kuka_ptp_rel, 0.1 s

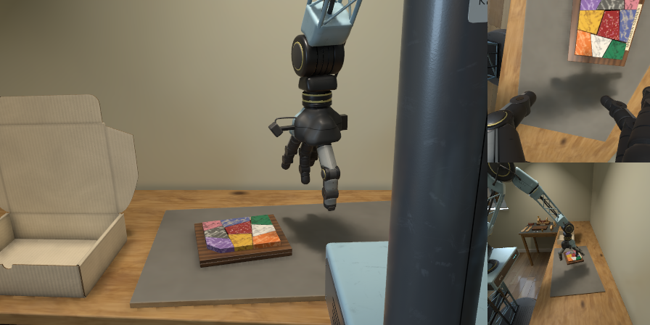R joints -21 30 -2 115 2 35 3, 612 190 168, 0 0 -100, 97 24 0, 119, tips 0 -72 176, 30 125 157, 0 70 178, -30 124 157. Torso joints 565. Base. Camera -297 301 544, 94 4 -33, 3 -100 -5

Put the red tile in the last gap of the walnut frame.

END
